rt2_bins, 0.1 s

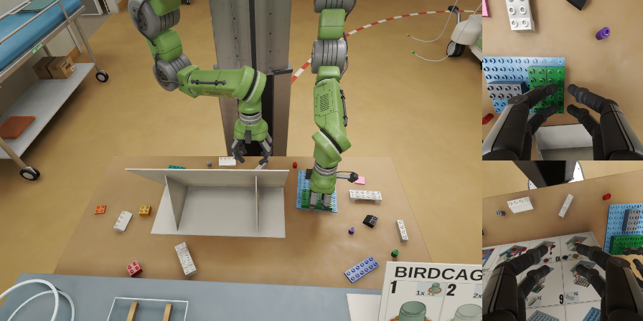R 230 -65 160, 0 0 -100, 35 94 0, 43, tips 19 -30 146, 18 29 146, -18 29 146, -18 -30 146. L 359 112 54, 0 0 -100, 94 -34 0, 14, tips 18 15 147, 18 -15 147, -18 -15 147, -18 15 146. Base. Camera 842 -151 802, -68 5 -73, 15 99 -7

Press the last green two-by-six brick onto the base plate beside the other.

0 128 128 128 128 128 128 169 128 128 128 128 128 128 128 128 128 128 128 128 128 128 128 128 128 128 227 128 128 128 128 128 128 128 128 128 128 128 128 128 128 128
